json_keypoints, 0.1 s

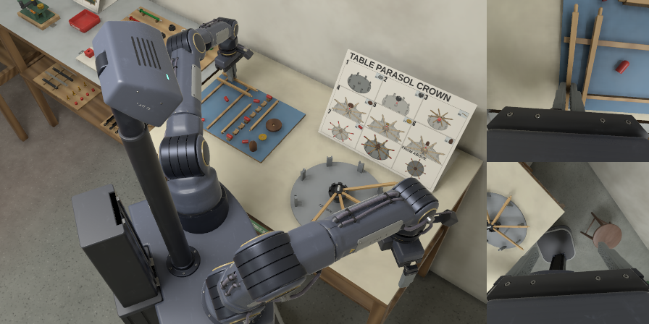R 404 -260 332, 0 0 -100, -15 -99 0, 110. L 349 724 31, 0 0 -100, -86 -52 0, 7. Base. Camera 3 -648 1364, 15 59 -80, 94 -34 -8
{"right": {"points": [403.8, -260.5, 451.7, 413.7, -196.0, 331.8, 393.8, -324.4, 331.5]}, "left": {"points": [348.6, 724.0, 150.8, 337.0, 716.8, 30.8, 360.0, 730.7, 30.7]}, "base": [0.0, 0.0, 0.000]}

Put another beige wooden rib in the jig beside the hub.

{"right": {"points": [403.8, -260.5, 451.7, 413.7, -195.9, 331.9, 393.8, -324.3, 331.5]}, "left": {"points": [351.3, 714.8, 185.6, 342.8, 709.3, 65.6, 359.7, 720.0, 65.5]}}
